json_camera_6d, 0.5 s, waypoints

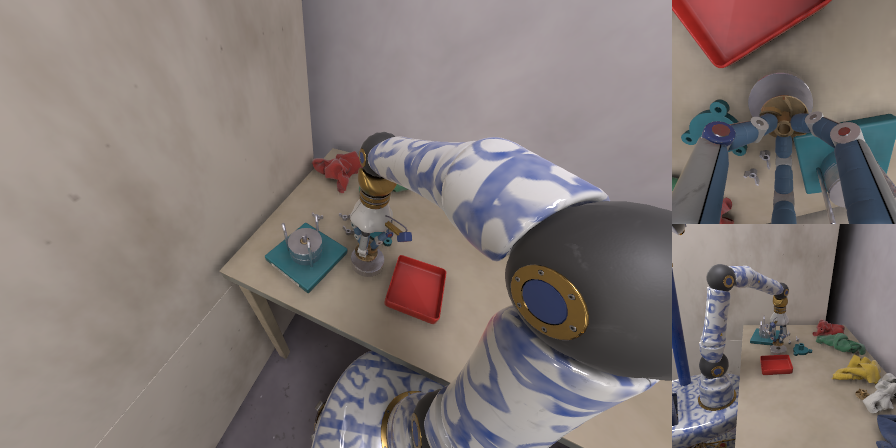R 76 52 605, -1 68 73, -99 11 -11, 15, tips 0 -16 146, 14 8 146, -12 7 146. Base. Camera 553, 0 -68 -73
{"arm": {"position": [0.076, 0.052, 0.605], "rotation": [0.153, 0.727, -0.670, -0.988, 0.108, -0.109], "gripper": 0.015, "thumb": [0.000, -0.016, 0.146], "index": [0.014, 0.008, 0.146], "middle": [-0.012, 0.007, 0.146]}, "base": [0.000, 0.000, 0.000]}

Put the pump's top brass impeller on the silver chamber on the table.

{"arm": {"position": [0.080, 0.070, 0.623], "rotation": [0.162, 0.726, -0.668, -0.987, 0.117, -0.112], "gripper": 0.000, "thumb": [0.000, -0.004, 0.141], "index": [-0.002, -0.001, 0.137], "middle": [0.003, -0.001, 0.137]}, "base": [0.000, 0.000, 0.001]}
